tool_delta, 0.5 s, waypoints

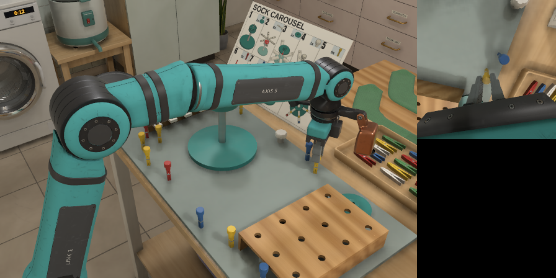R 264 731 880, 0 100 0, 47 0 88, 17. Camera 807, -2 61 79, 100 3 0

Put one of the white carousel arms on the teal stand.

R500500502499500499518
